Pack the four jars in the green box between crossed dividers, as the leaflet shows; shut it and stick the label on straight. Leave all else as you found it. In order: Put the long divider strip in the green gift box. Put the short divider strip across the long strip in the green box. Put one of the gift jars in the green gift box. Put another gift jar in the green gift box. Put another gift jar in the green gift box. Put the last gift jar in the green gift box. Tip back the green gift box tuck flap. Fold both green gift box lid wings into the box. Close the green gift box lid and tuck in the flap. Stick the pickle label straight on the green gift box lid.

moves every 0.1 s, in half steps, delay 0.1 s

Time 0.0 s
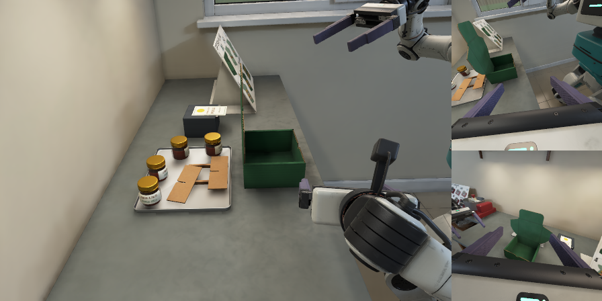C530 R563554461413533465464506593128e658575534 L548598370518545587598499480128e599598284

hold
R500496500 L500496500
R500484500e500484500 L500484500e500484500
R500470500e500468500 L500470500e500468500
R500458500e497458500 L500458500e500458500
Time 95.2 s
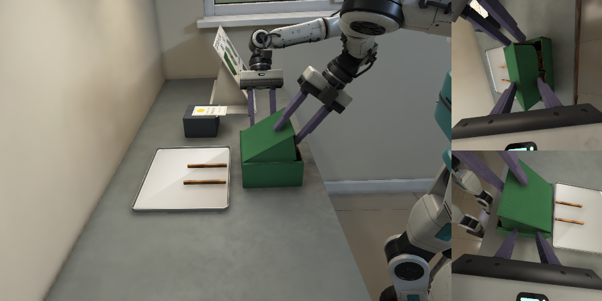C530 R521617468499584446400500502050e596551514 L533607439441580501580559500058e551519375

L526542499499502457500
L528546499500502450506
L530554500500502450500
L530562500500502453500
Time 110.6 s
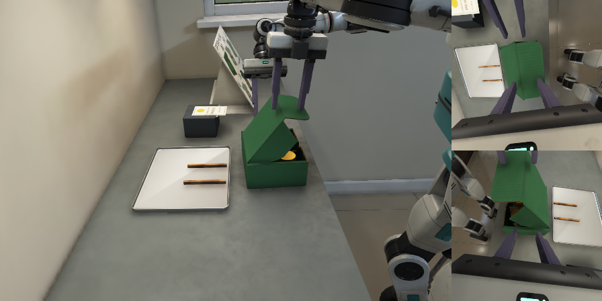C530 R524610472499583444400501503050e601549519 L533586437491600500600509503056e547516362

R492532477506494502500
R499530482 L502502504
R500524490 L502506507500500497500
R500516497 L506514509499502494500
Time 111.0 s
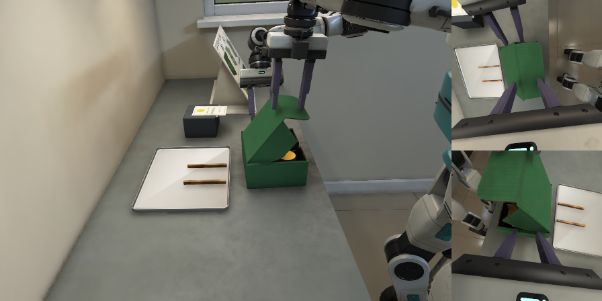C530 R522616468502585447400500498050e595550514 L533587437491600500600509503056e547516362

R498508499 L507520510
R500508500 L508530509499502504500
L506538505501500513500
L503542502499500522500
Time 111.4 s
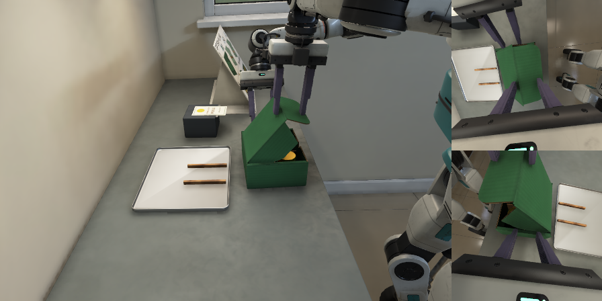C530 R522617468501585447400500498050e595551513 L535592439491600499600509502056e547518365

L498542499498500526500
L496542499499500522500
L490540500501500513500
R500508500500500500500 L490532500
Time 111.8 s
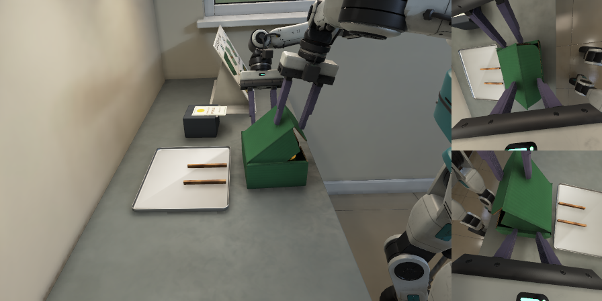C530 R522617468501585447400500498050e595551513 L535600439475597499597525502056e548519366

L493520500
hold
L496506499
hold
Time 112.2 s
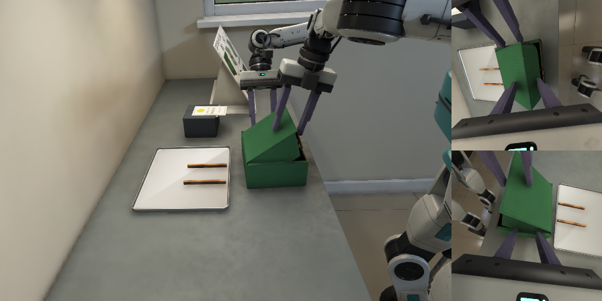C530 R522617468501584447400500498050e595551513 L534604439474596499596526502056e547521367

hold
hold
hold
L497504500
L497508500499498502500
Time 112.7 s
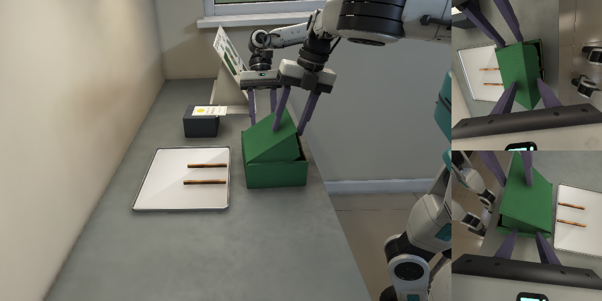C530 R522617468501584446400500498050e595551513 L534604439474596499596526502056e547521367

L497510500
L496512502500500503500
L499514502499500504500
L502512501499500504500
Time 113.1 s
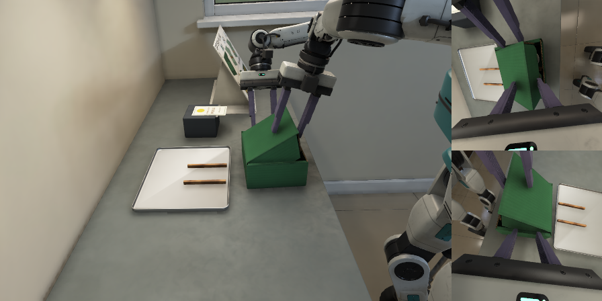C530 R522617468501585447400500498050e595551513 L533606439472596499596528503057e547521367

L502512501501500506500
L502512501501500506500
L502510501499500504500
L504510501499500504500
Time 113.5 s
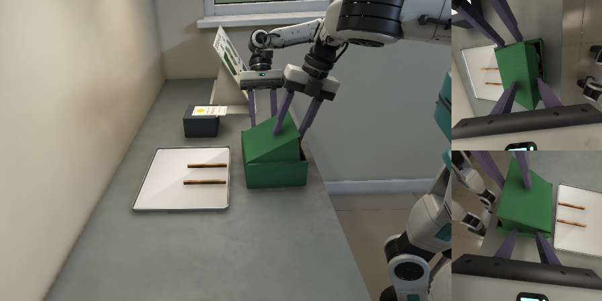C530 R522617468501585447400500498050e595551513 L534607439467594499594533503057e548522368

L504510501500500507500
L504510501500500507500
L504510501499500504500
L504508501500500503500
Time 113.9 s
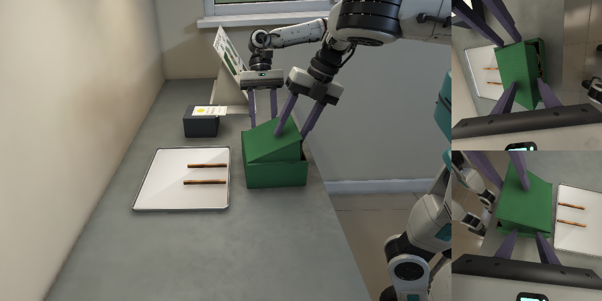C530 R522617468501584447400500498050e595551513 L535609439462592499592538503057e548522370

hold
hold
hold
L504502501500500497503
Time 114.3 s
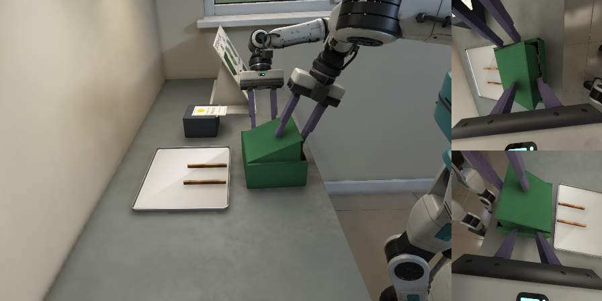C530 R522617468501584446400500498050e595551513 L535610439460592499592540503057e548522371

L509502502
L514502501499500494500
R500506500 L519500501500500490500
R499500504 L522502501501500486500
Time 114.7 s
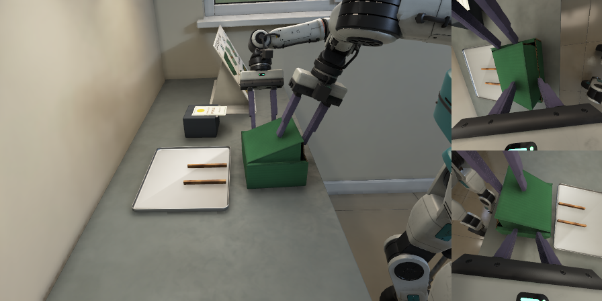C530 R522617468501584446400500498050e595551513 L538610439463593498593537503060e549522371

R498492509 L520508503501500486500
R497478518498504499500 L519516501501500486500
R494468525495510496500 L516522502499500487500
R491470528488520489500 L510528500500500493500
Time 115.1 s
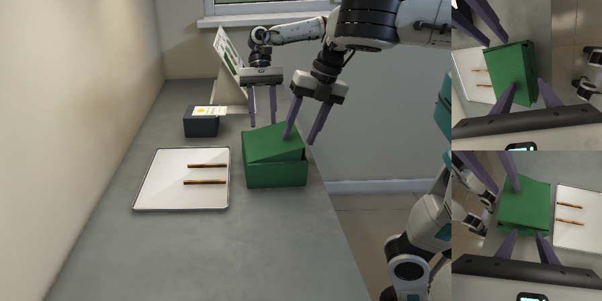C530 R522614470501584446400501500050e596550514 L542612440472596499596528503060e548524370

R487478528480532480494 L506530499501500496500
R484490528473542473500 L503528500
R483496527468550469500 L500522500
R480500527468554469500 L500516500
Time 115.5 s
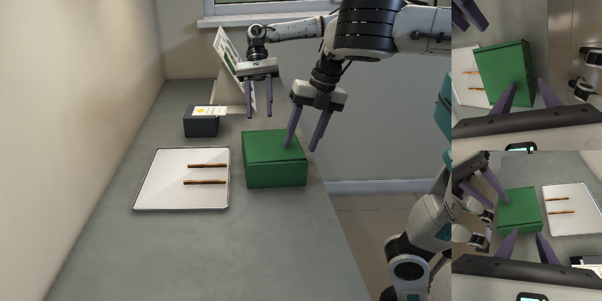C530 R519610477497574433405519524045e595550513 L543618440475597499597525503060e548528370

R479500529467554471500 L500510500
R478500531465554470500 L500506500
R475500534466554468500
R475500534468552469500
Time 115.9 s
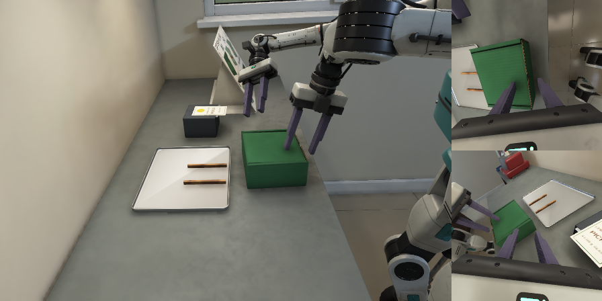C530 R515610483482556419429549550044e596555512 L543619440474597499597526503060e548529371

R475500534468552469500
R476500537468554469500
R473502537467554471500
R473502540465554470500
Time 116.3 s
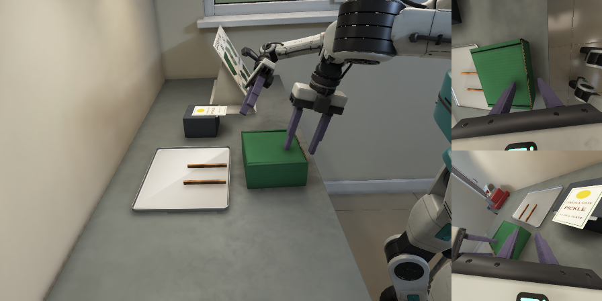C530 R510609491461543419465575556044e601560515 L543619440474597499597526503060e548529371

R474502538465554470500
R475502541468554469500
R476504542466554468500
R476504542465554470500
